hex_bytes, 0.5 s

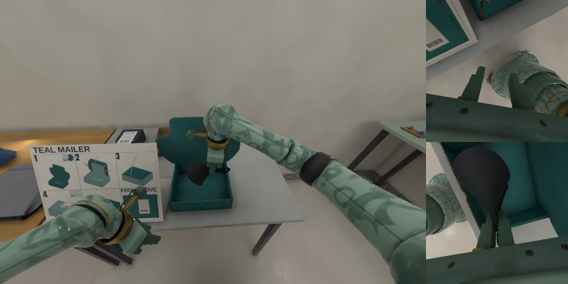R -3 408 334, -11 99 0, 4 0 100, 6. L -187 489 149, 26 95 17, 80 -11 -59, 40. Base. Head -12 40. Camera 1337, 0 64 77, 100 0 0

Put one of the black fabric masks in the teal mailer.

98686590082584770EF65800800800800800800A28800800800800800
